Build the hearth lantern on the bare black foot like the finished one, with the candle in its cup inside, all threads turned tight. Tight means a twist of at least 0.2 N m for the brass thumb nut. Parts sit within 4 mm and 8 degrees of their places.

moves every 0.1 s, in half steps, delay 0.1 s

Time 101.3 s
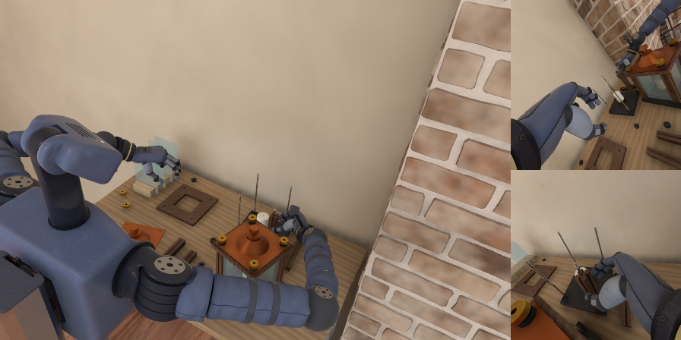C538 R536750501434565538550499587038t515520624i524573626m506573626r490540565l479539559e546698385 L443717512542590507411543485038t515479625i524427626m506427626r490460566l479461560e322691506

R570466472493494480500 L508582489494530518500
R579464467493490472500e506468489 L507582488494530518500
R576470454491488468500 L507582488494530518500
R565478439489488467500 L507582488496530519500e544524518
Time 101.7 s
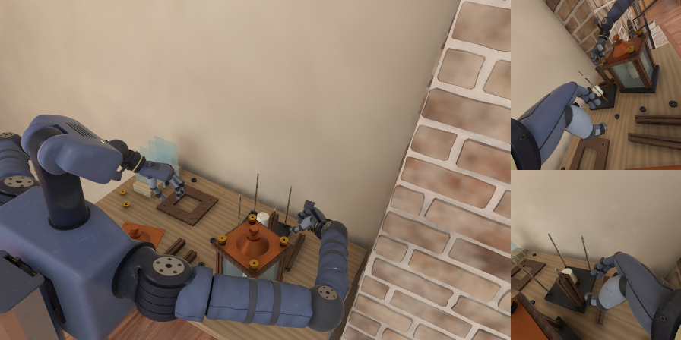C538 R553742493444577531544496590038t515520624i524573626m506573626r490540566l479539559e547691381 L445737509528596494404529505038t515479625i524426626m506427626r490460566l479461560e330696511

R554488423489490467500 L508582486496530519500e547524517
R545492412491490466500 L506582485494530518500e551528515
R539496404489488467500 L506582485494530518500
R533496402489488467500 L508582486497528518500
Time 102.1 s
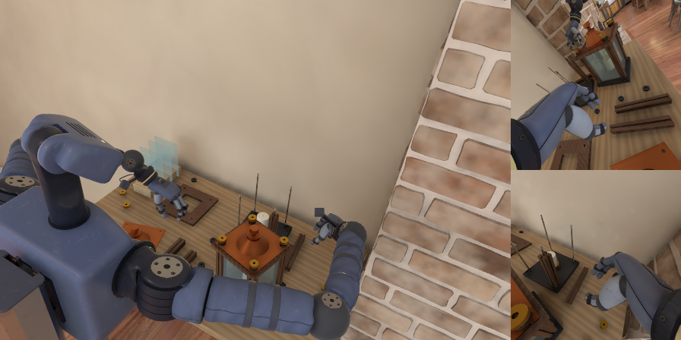C538 R564740478461590522536493593038t515520624i524573626m506573626r490540566l479539559e547687372 L446753506514598486404517524038t515479625i524426626m506427626r490460566l479461560e338700513

R519498404489488467500 L508578486497528518500
R500500406489488467500 L507570488497524515500
R484500411491488468500 L504554491496518512500
R469498420491490471500 L502534494497512508500
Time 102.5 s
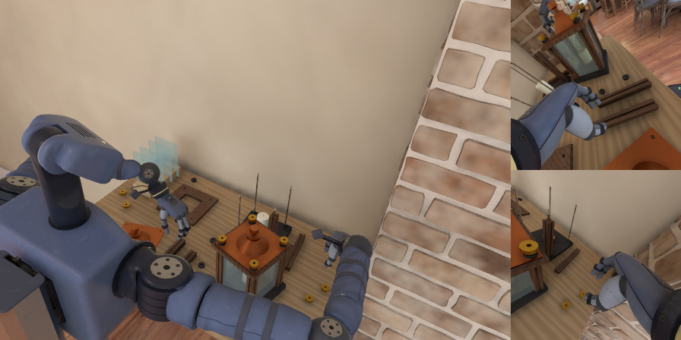C538 R569740457484598512526493596038t515520624i524573626m506573626r490540566l479539559e543684355 L447771503498598481410506543038t515479625i524426626m506427626r490460566l479461560e351708515

R468498439493492480500 L501518498499508504500
R475500459494496488500 L500508500
R488500479498498493500
hold
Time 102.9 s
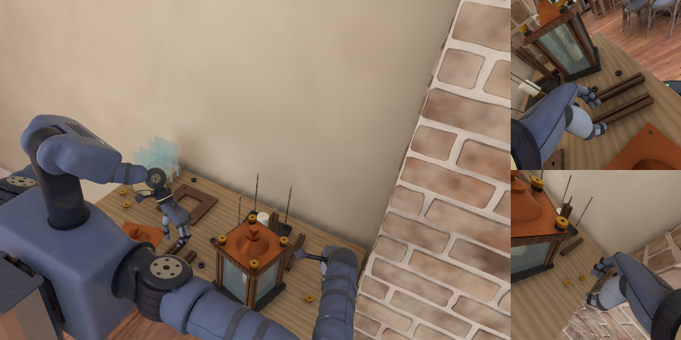C538 R564740442500600506520494598038t515520624i524573626m506573626r490540566l479539559e537681341 L447776502493598480413503549038t515479625i524426626m506427626r490460566l479461560e355711515

R500500500
hold
hold
hold
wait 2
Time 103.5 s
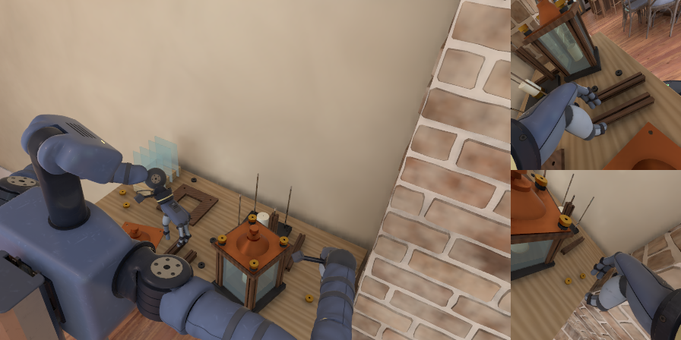C538 R564740442501600506519494598038t515520624i524573626m506573626r490540566l479539559e536681340 L447776502493598480413503548038t515479625i524426626m506427626r490460566l479461560e355711515

L500506500
L499514502
L500522503
L500526503e505508496
L500528500e505508496
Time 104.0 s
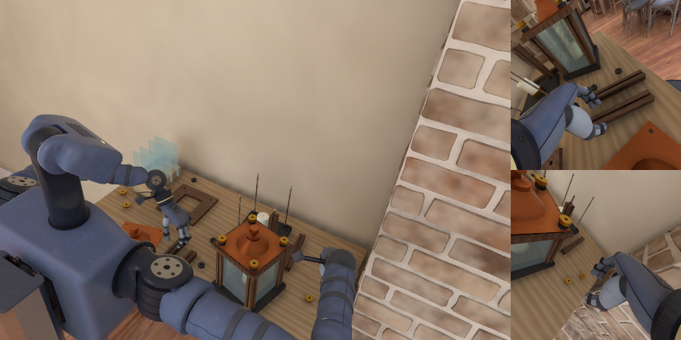C538 R564740442501600506519494598038t515520624i524573626m506573626r490540566l479539559e536681340 L447778502493598480413503548038t515479625i524426626m506427626r490460566l479461560e356712514

L498528499e502510497
L498524499e502510497
L500516500
hold
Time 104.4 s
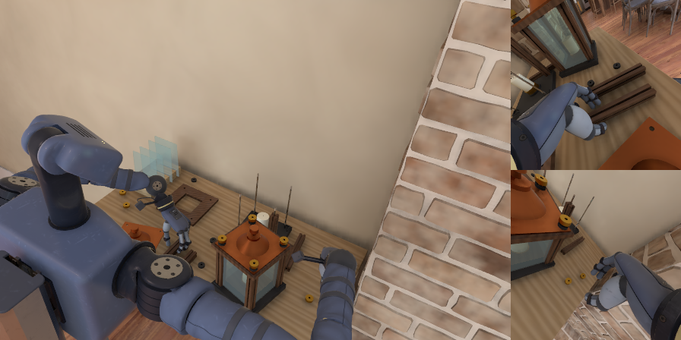C538 R564740442501600506519494598038t515520624i524573626m506573626r490540566l479539559e536681340 L447784502493598480413503548038t515479625i524426626m506427626r490460566l479461560e357714513

L500502500
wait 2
Lt500495500i500505500m500505500
Lt500494500
Lt500494500i500505500m500506500
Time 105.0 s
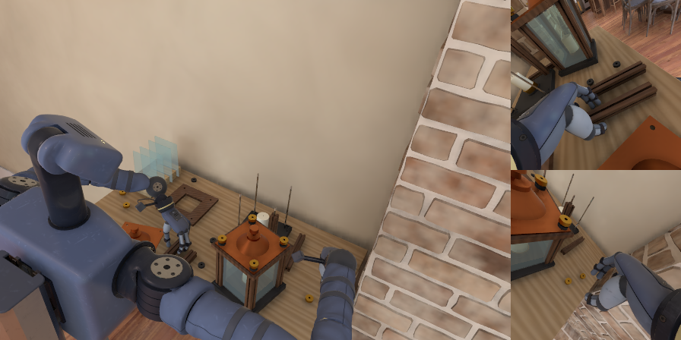C538 R564740442501600506519494598038t515520624i524573626m506573626r490540566l479539559e536681340 L447785502493598480413503548036t515479625i524427626m506427626r490460566l479461560e357715513

Lt500495500i500506500m500506500
Lt500495500i500505500m500506500
Lt500495500i500506500m500506500
Lt500500499m500501500
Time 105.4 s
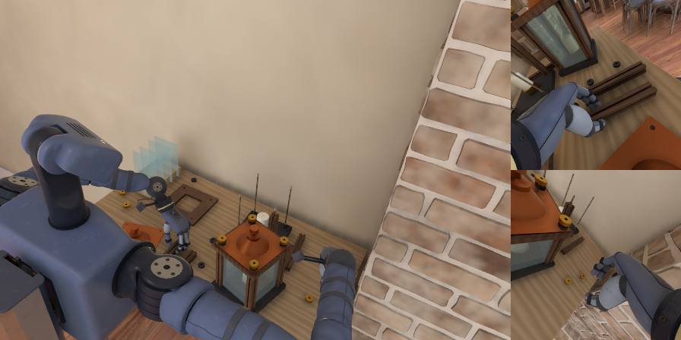C538 R564740442501600506519494598038t515520624i524573626m506573626r490540566l479539559e536681340 L447785502493598480413503548022t515472625i524435626m506435626r490460566l479461560e357715513

Lt501488496i499506498m500506497r500500499l500500499
Lt502476492i498510496m499510495r500500497l500500497
L500500500t503467487i498514494m499514493l501500497
L500498500t503469488i498514495r500500497
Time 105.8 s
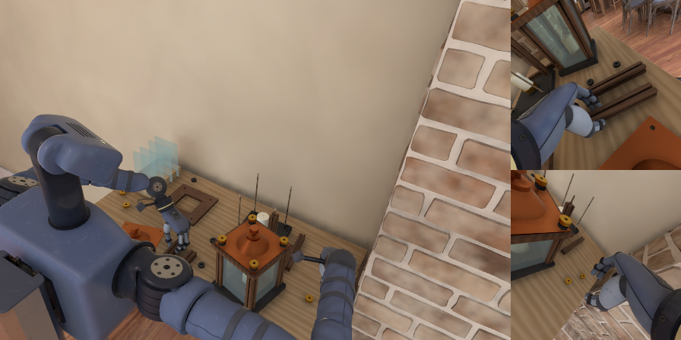C538 R564740442501600506519494598038t515520624i524573626m506573626r490540566l479539559e536681340 L447785502493598480413503548019t515470624i523437625m506437625r490460564l478461558e357715513

L500488500i498515495m499515494r500500497l501499497
L500476500
L500462500r500500497
L500454500r500500497l500500498
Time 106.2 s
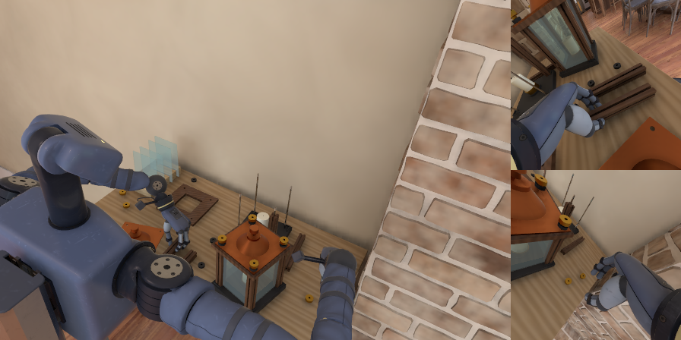C538 R564740442501600506519494598038t515520624i524573626m506573626r490540566l479539559e536681340 L447783502493598480413503549018t515470624i523437625m505437625r490460561l479460555e357714514

L498460499
L498472499r500499497l500500498
L499484502
hold
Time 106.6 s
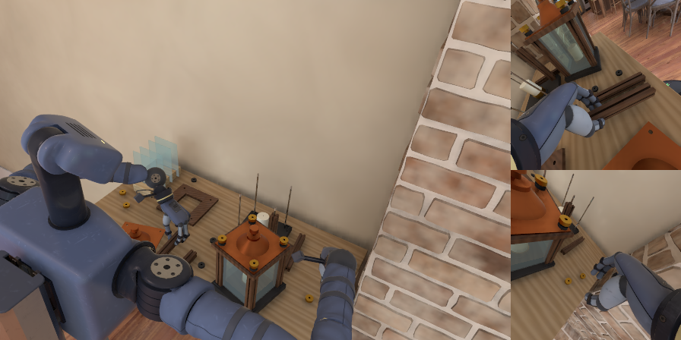C538 R564740442501600506519494598038t515520624i524573626m506573626r490540566l479539559e536681340 L447774502493598481413503548018t515470624i523437625m505437625r490459558l479460553e355710515

Lr500499499l500499499
hold
Ll502502502
Ll501502502
Ll501502502
Lr499499499l501501501
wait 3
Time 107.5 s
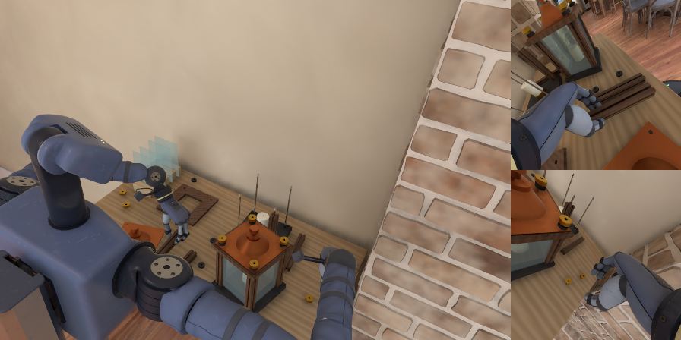C538 R564740442501600506519494598038t515520624i524573626m506573626r490540566l479539559e536681340 L447774502493598480413503548018t515470624i523437625m505437625r490458556l479462554e355710515

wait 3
L503490500502500497500
L506478499506500495500
L512458501516500492500e491470508
R498500499 L518440503523500489500
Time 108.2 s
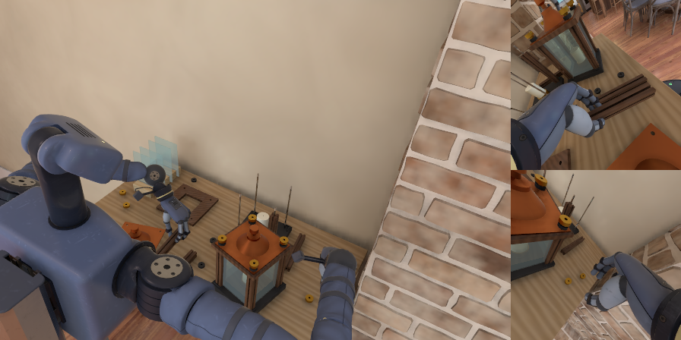C538 R564740442501600506519494598038t515520624i524573626m506573626r490540566l479539559e536681340 L448771503495599484413504549018t515470624i523437625m505437625r490458556l479462554e354709515

L522424501528500486500
L524416501529500484500
L526412502532500484500
L526414502532500484500
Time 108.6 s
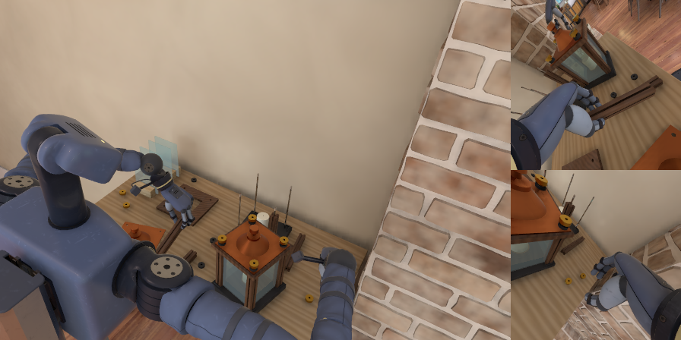C538 R563740441501600506519494598038t515520624i524573626m506573626r490540566l479539559e536681340 L453754504506600505413503549018t515470624i523437625m505437625r490458556l479462554e352700517

L526414502532500484500e503454510
L526414502532500484500
L526416502532500484500
L526416502530500483500
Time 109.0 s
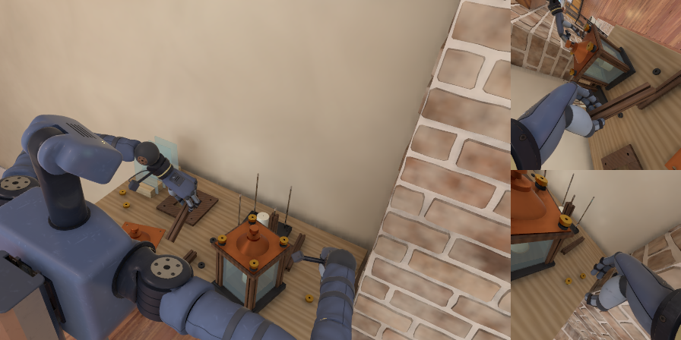C538 R564740441501600506519494598038t515520624i524573626m506573626r490540566l479539559e536681340 L460735505519594530413502550018t515470624i523437625m505437625r490458556l479462554e353691519

L526416502530500483500
L526416502532498484500
L525418503532498484500
L525418503532500484500
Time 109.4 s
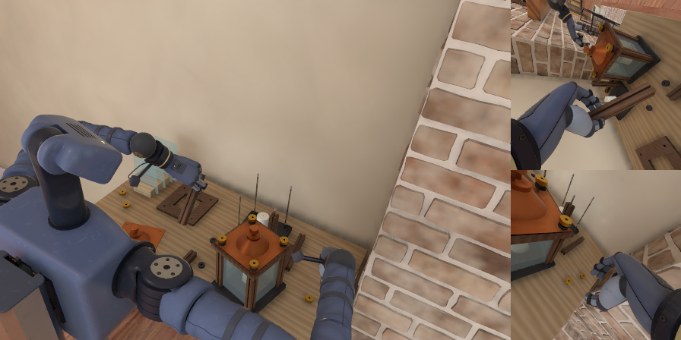C538 R564740441501600506519494598038t515520624i524573626m506573626r490540566l479539559e536681340 L466714507531579553413501549018t515470624i523437625m505437625r490458556l479462554e357683521

L528420503532500484500
L532424504532500484500
L542440507533500482500e539478501
L553458512533500482500
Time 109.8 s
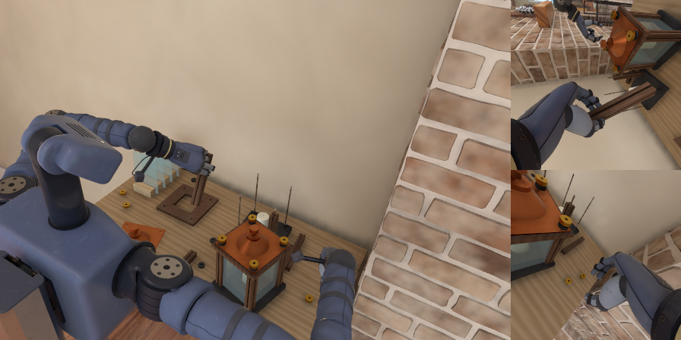C538 R563740441501600506519494598038t515520624i524573626m506573626r490540566l479539559e536681340 L473698508539562568413500549018t515470624i523437625m505437625r490458556l479462554e361679521

L568478516532500484500
L579494518532500484500
L580508519531500485500
L574516517528500486500
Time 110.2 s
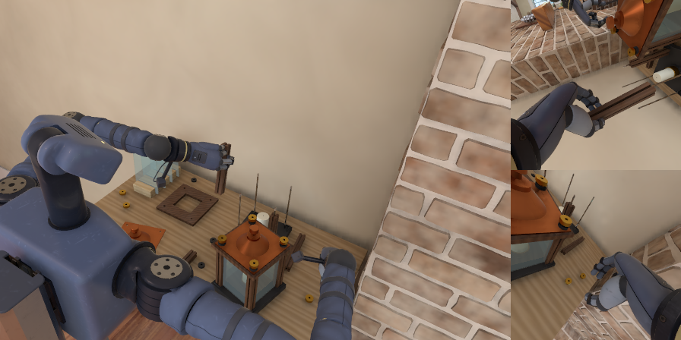C538 R564740441501600506519494598038t515520624i524573626m506573626r490540566l479539559e536681340 L488693512545539581413499549018t515470624i523437625m505437625r490458556l479462554e374680521

L555524513521500488500
L536528509516500492500
L518526506
L506520502504500498500
